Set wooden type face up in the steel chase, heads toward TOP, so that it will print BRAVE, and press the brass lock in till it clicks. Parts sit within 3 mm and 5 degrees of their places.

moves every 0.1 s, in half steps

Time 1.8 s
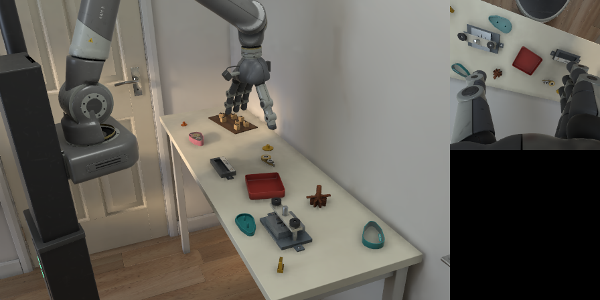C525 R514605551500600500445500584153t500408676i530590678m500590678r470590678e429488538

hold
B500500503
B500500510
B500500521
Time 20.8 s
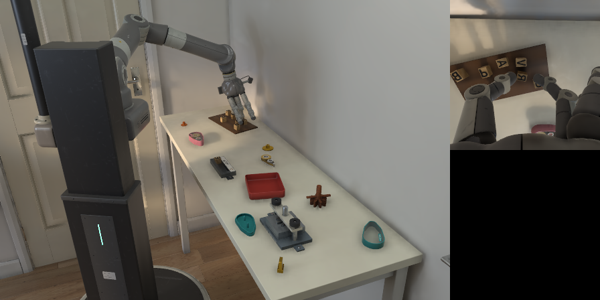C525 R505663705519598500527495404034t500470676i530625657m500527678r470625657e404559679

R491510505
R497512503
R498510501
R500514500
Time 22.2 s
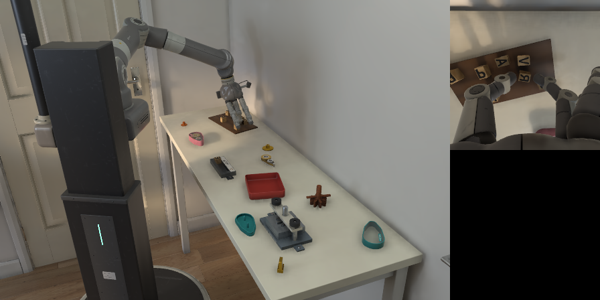C525 R504668706519598500526495404034t500470676i530625657m500527678r470625657e403561679

R500468500
R500468500
R501480502
R500494500
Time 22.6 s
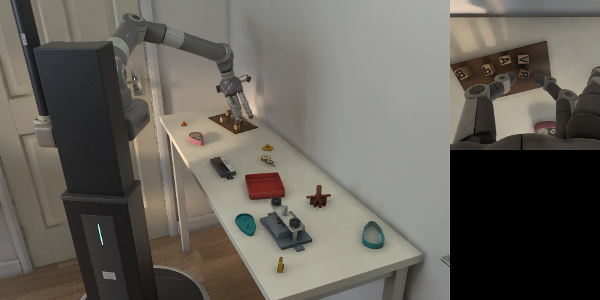C525 R504661706519598500526495404034t500470676i530625657m500527678r470625657e403558679

hold
hold
hold
R511502503500496500500
R523504508500492500500
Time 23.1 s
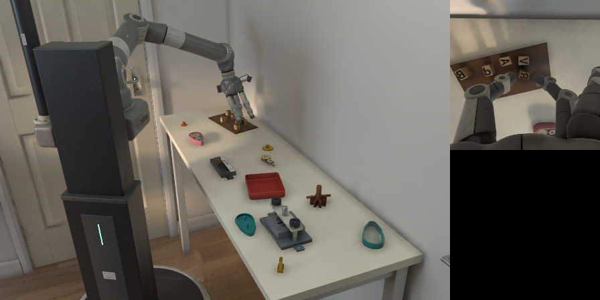C525 R505662706519598500528494404034t500470676i530625657m500527678r470625657e404558679

R534504509500488500500e534512501
R538504510500486500500e537514500
R526504509500490500500
R511504503
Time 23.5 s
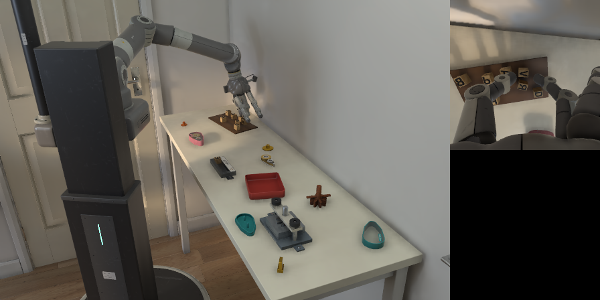C525 R512663708518598501536494407034t500470676i530625657m500527678r470625657e411560678

hold
hold
hold
hold
hold
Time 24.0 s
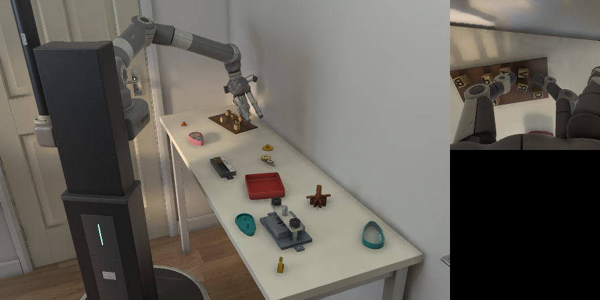C525 R512663708519598501536494407034t500470676i530625657m500527678r470625657e411561678

R488498501500512500500m500498500
R475498501500530500500t500504499i500497502m500494498r500497502
R461498503500552500500t500501500i500499500m500499500r500499500
R452498507499570498500t500504499i500498502m500494498r500498502
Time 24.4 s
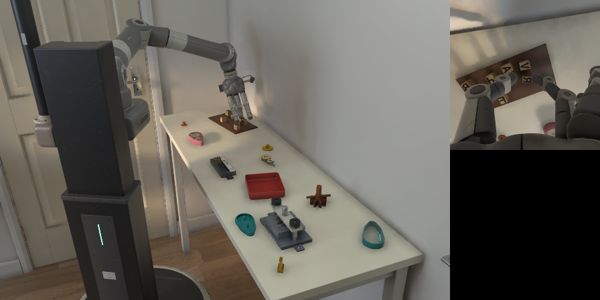C525 R505662709518598496506495400029t500472675i530623658m500524677r470623658e406563679

R460498513499578498500t500501501i500502498m500501501r500502498
R476500519499580498500t500502500i500500501m500497500r500500501
R501502525499582498500t500500501i500501499m500502502r500501499
R519502530499580498500t500502499i500499501m500496499r500499501e558554500
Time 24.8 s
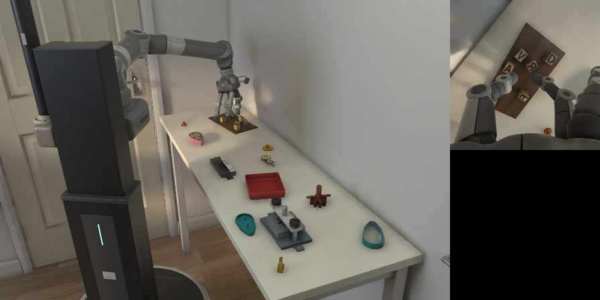C525 R502662713514598485446495416027t500473676i530624657m500523678r470624657e404573681

R533500534498574501500t500500501i500501499m500502500r500501499e585548492
R537500533500564500500
R529500521500542500500i500501499m500503501r500501499
R513500511500520500500
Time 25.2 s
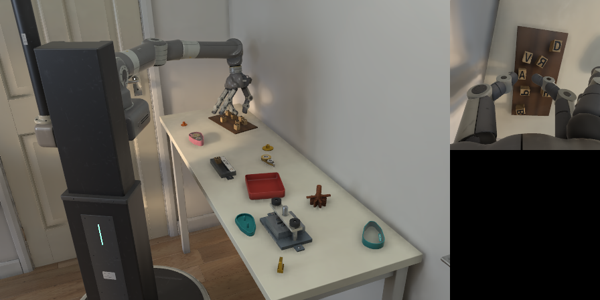C525 R508663719507597479417494445028t500473676i530625657m500524678r470625657e421582678

R505498505502506499500
hold
hold
R500500500
hold
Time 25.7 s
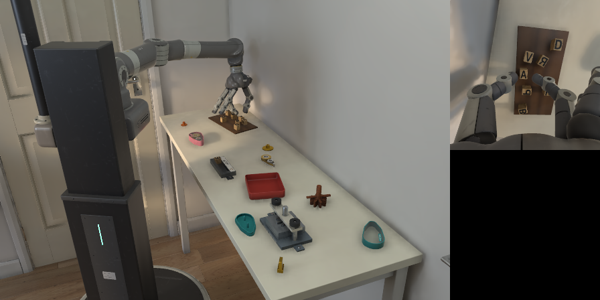C525 R508662719507598480416494445029t500473676i530625657m500525678r470625657e423582678

hold
hold
R502508499
R502514499
R502518499
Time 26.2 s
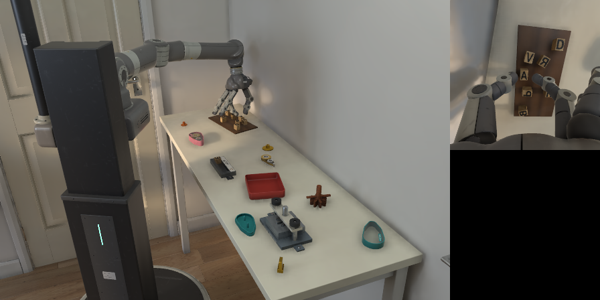C525 R508665719507598480417495445029t500473676i530625657m500525678r470625657e423583678

R500516500
R498516501
R498516501
R500512500
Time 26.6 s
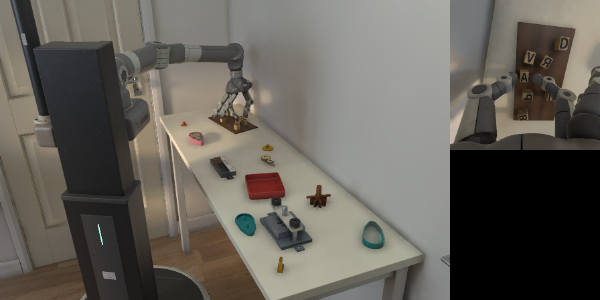C525 R508668719507598480417494445029t500473676i530625657m500525678r470625657e424585677

R502508499
hold
hold
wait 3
Rt500506500m500495500
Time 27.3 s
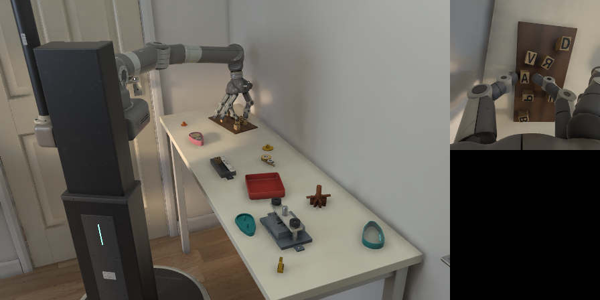C525 R508669719507598480417495445029t500473676i530625657m500525678r470625657e424585677

R500502500
Rt500506500m500495500
Rt500506500m500495500
Rt500506500m500495500
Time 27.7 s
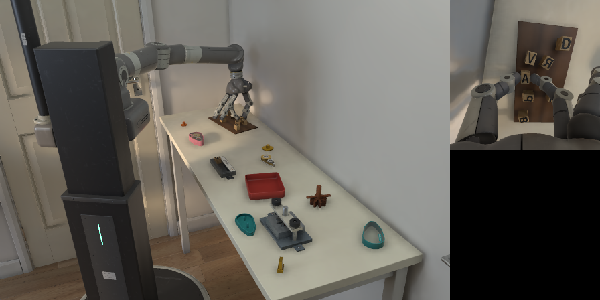C525 R508669719507598480417495445016t500480677i530625657m500519678r470625657e424585677

R499496498t500506500m500495500
R499478498t500503498i500499501m500495498r500499501
R496458495500498500500t500506497i500494505m500489496r500494505
R490438474500486500500t500509496i500493506m500484493r500493506
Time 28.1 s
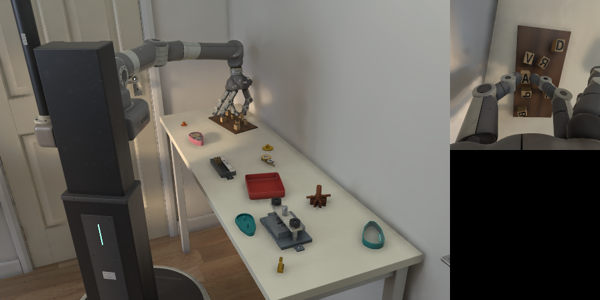C525 R508663718507598480418495443014t500481676i530622659m500518678r470622659e422582678

R483432449500474500500t500510496i500492506r500492506e425448515
R476450430500466500500t500511496i500492506m500484494r500492506
R475474420498460501500i500492506r500492506
R473486414498458501500i500492505r500492505
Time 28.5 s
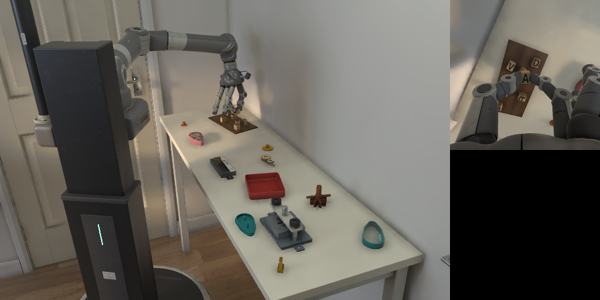C525 R503654702513598484437495423013t500482676i530613666m500518678r470613666e405570680

R470494402498452499500i500492505r500492505
R467504391498446499500t500510496i500492505r500492505
R466536395498450501500i500492505r500492505e450466491
R472570410498456501500i500492505r500492505
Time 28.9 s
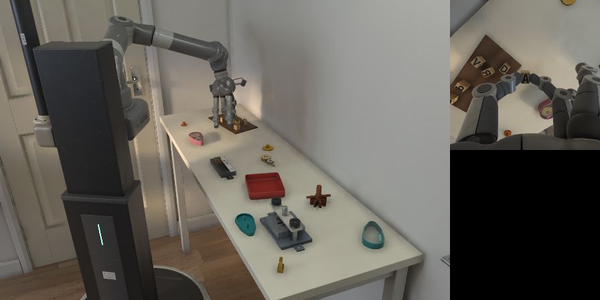C525 R496659680518598490470496405013t500482676i530603672m500518678r470603672e391559679

R484572442496472501500i500492504r500492504
R492552473498488499500
R498534492
R499520498i500497501r500497501
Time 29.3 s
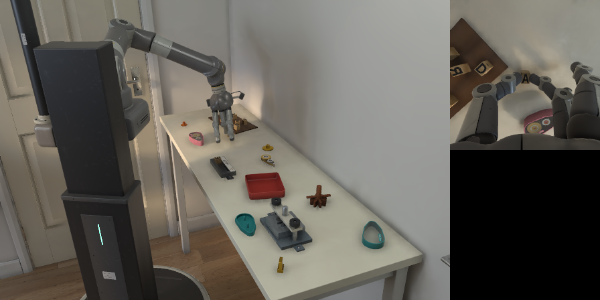C525 R494669674520598491480495402013t500482676i530596675m500518678r470597675e390562679

R502510499
R500508500
hold
hold
hold
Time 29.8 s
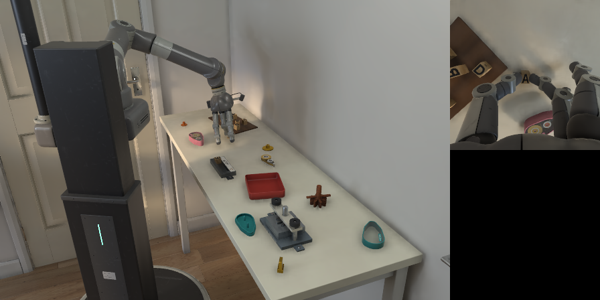C525 R494671674520598491480495402013t500482676i530595676m500518678r470595676e390563680

R500500500t500508497m500486495
R500502500t500504499m500494498
Rt500499500m500501500
Rt500498500m500502500
Rt500497500m500503500
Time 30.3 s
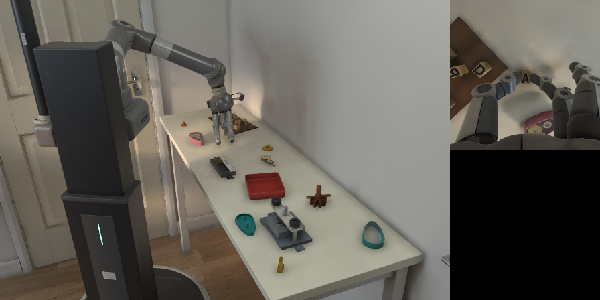C525 R494671674520598491479495402016t500481676i530595676m500520678r470595676e390564680

R500500500t500496500m500503500
R500488500t500490500i500512494m500509500r500512494
R501476502i500517491m500507500r500517491
R504464505500496500500i500517491m500505500r500517491
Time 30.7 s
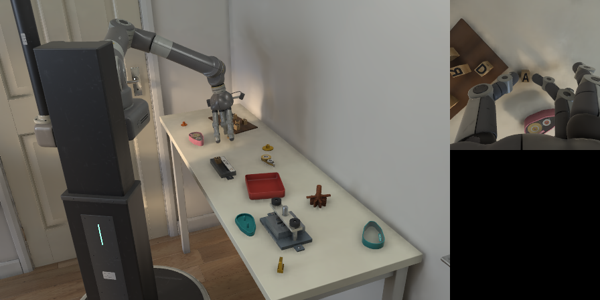C525 R494668675520598491479495402030t500473676i530603672m500526678r470603672e390562679

R509458518500490500500i500516489r500516489
R524460549499478496500i500514489r500514489
R539470578498464492500i500511491r500511491e513498501
R549482600500452492500e526506503
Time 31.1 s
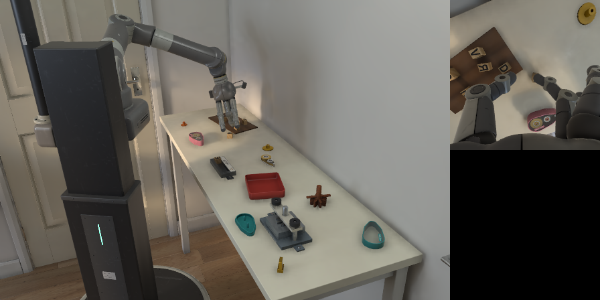C525 R500660685524597494496494400035t500470676i530621660m500528678r470621660e391558679

R554496607502448491500
R548510596504452491500i500502499r500502499
R537518579504462493500
R522516548503476495500
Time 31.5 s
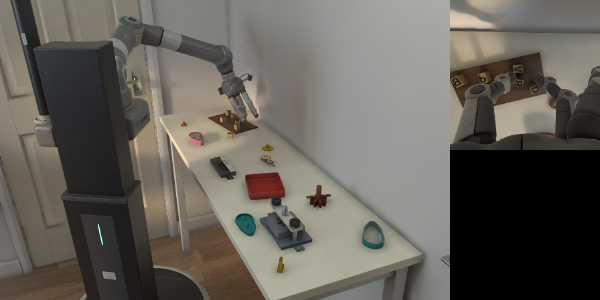C525 R510661706530595504531494405035t500470676i530625657m500528678r470625657e400561679

R509514518503490497500
hold
R500502500
hold
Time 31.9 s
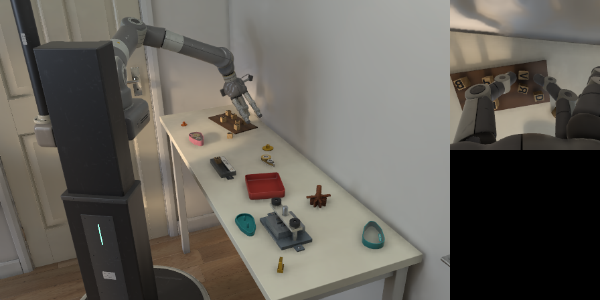C525 R512663709531595506535495407035t500470676i530625657m500528678r470625657e402562679

hold
hold
R500510500
R500522500
R500524500
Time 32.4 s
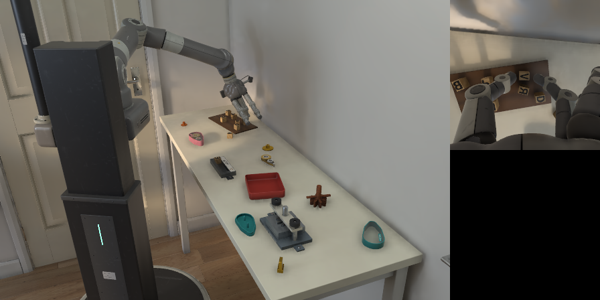C525 R511665709531595506535495406035t500470676i530625657m500528678r470625657e402563680

R499518498
R499512498
R500508500
hold
